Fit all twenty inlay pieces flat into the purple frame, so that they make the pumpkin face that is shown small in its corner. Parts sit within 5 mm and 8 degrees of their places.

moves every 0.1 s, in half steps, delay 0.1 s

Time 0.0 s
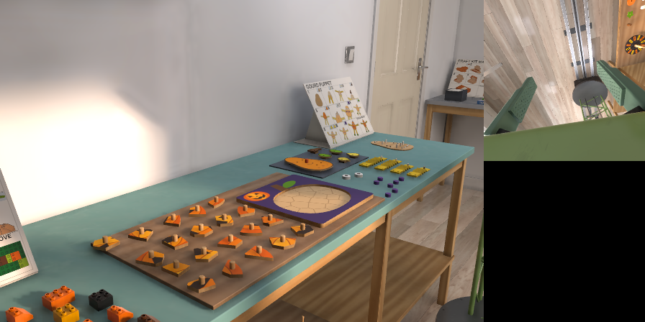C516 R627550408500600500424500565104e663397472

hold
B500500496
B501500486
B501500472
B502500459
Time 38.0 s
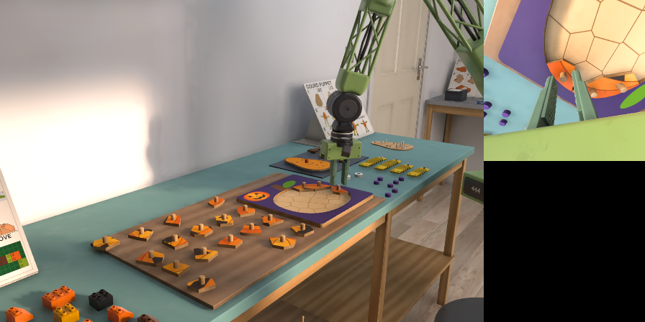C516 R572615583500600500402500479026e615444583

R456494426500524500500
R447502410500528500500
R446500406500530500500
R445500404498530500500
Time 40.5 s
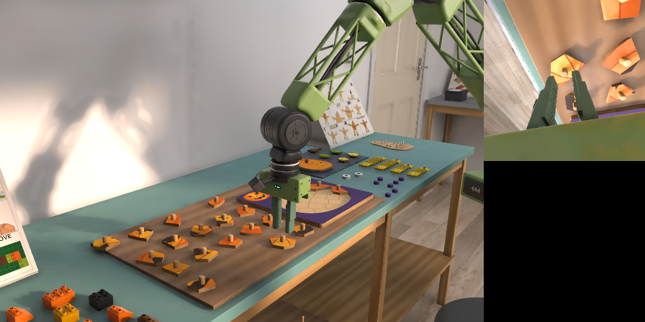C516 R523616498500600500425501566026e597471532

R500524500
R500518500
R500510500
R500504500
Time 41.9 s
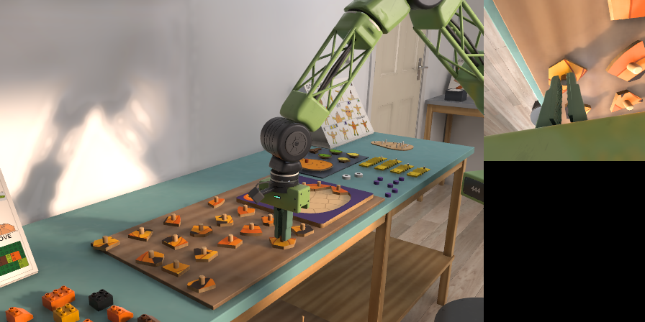C516 R523621498500600500425500566011e595474531

R500474500
R501460506500498500500
R501456514500494500500
R507466537500488500500
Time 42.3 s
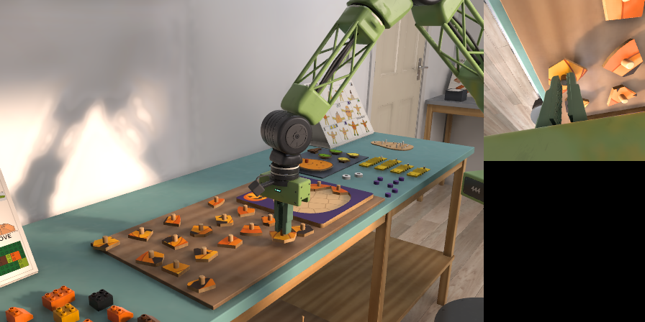C516 R523616499500600500424500565011e597471532

R510482561500480500500
R513496583500472500500
R516498599500466500500
R518498607500464500500
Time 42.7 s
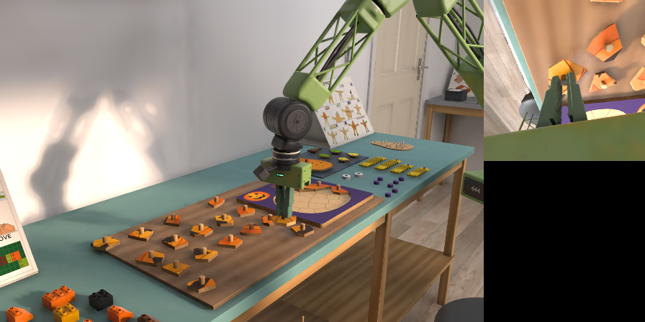C516 R525611511500600500416500554011e600465541

R519500609500464500500
R519500609502464500500
R517500609502464500500
R516500607502464500500
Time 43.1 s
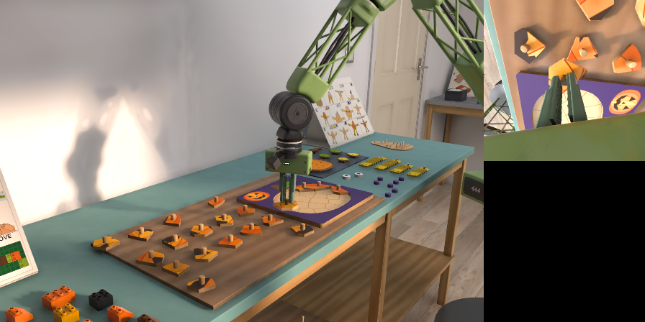C516 R529611538500600500403500525011e601458558

R519498609500464500500
R519498609500464500500
R519502609502464500500
R517502601502466500500
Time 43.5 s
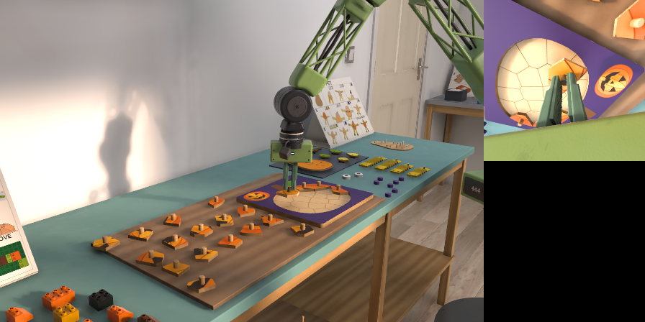C516 R533611562500600499400500497011e602455573

R515500591500470500500
R512502569500476500500
R508506543502484500500
R503516522
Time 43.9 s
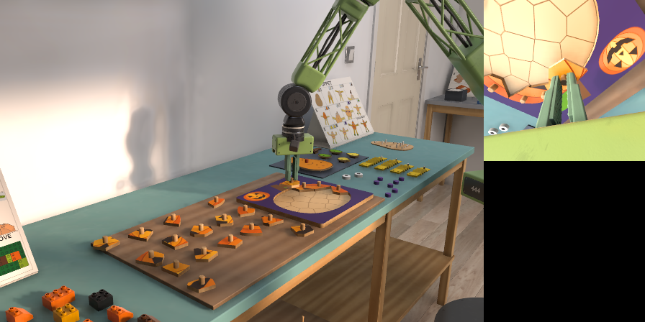C516 R536611578500600499402499478011e603454582

R502524508
R500524502500500500500
R500518500
R500510500
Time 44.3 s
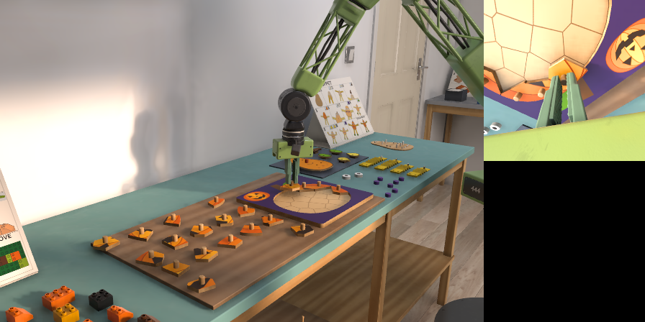C516 R536616581500600500403500475011e600456583

hold
hold
hold
R500502500
R500504500
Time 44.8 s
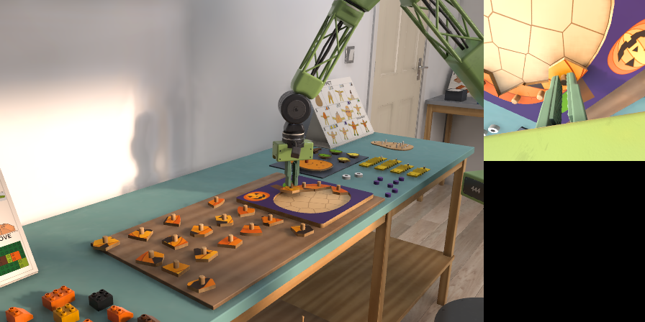C516 R537617581500600500403500475011e600457583

R500506500500500498500
R500508500
R498510502
R498510502
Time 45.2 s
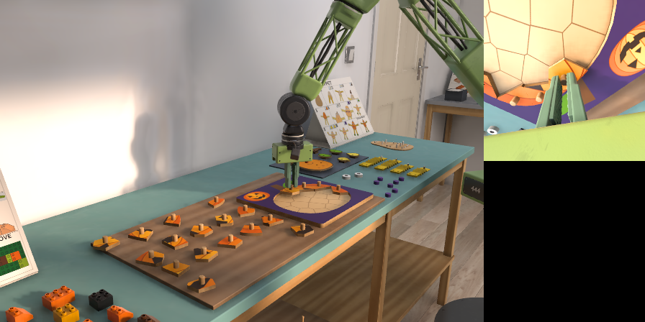C516 R536618581501600499403501475011e599457583

R498506502
R500504502
R500502502
hold
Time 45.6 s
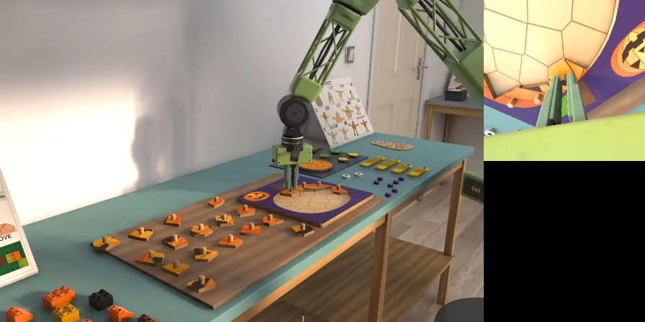C516 R536620581501600499403500475011e597458583

hold
R500502502500500500515
hold
R500500500
hold
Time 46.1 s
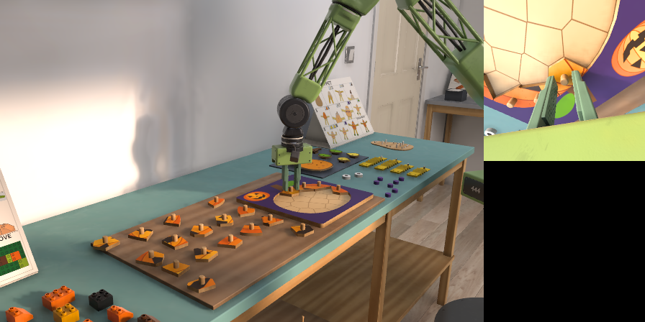C516 R536620582501600499403501475026e597459584

R500494500
R500484498
R499474494500502500500
R496470491500504500500
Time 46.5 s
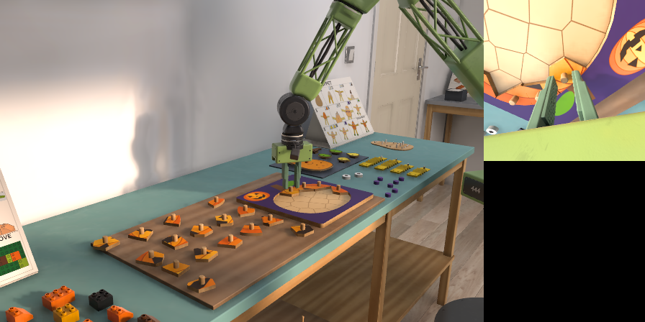C516 R536617581501600499403500475026e598458583

R491478479500510500500
R485490462500520500500
R480498447500528500500
R477500435500532500500
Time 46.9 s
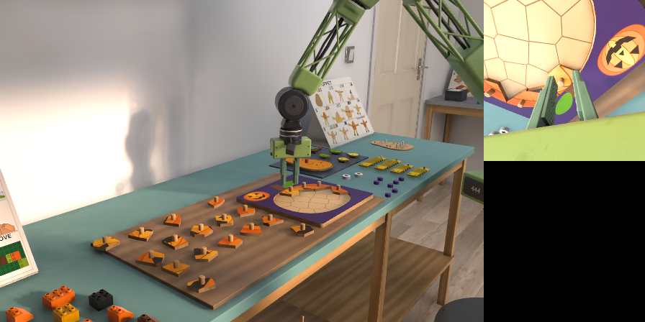C516 R534613575500600499401500486026e601456580

R476500432500536500500
R473502428500538500500
R474500430500536500500
R474500430500536500500
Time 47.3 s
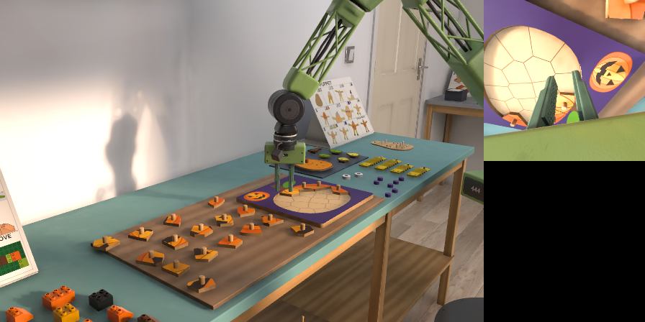C516 R528614558501600500401501517026e598459569

R476500430500536500500
R475502428500536500500
R473500428500536502500
R474500430500536502500
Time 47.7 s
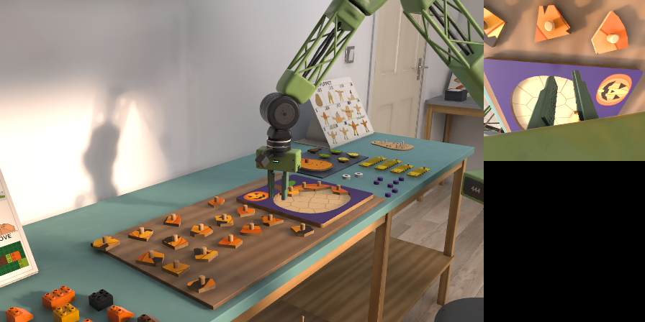C516 R522614543500600500410500543026e596463559

R477500437498534500500
R480502449498528500500
R486504464500518500500
R493504479500510500500
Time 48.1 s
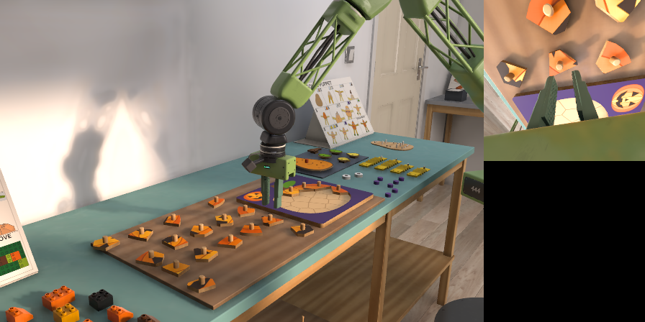C516 R518614532500600500420500560026e594466553

R498504490
hold
hold
hold
R500512500
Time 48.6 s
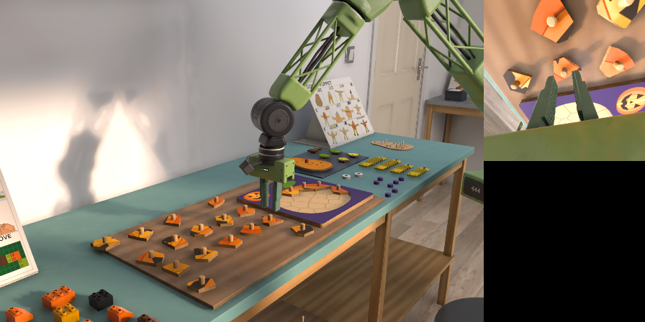C516 R517614530500600500422500563026e594467552

R500522500
R500526498
R500524500
R500518500
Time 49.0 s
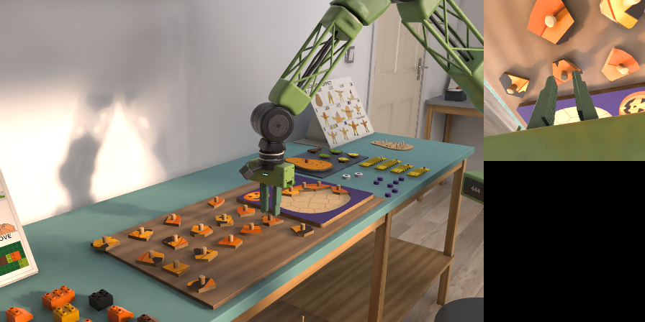C516 R517619530500600500422500563026e591470551

R500510500
hold
hold
R500500500500500500483
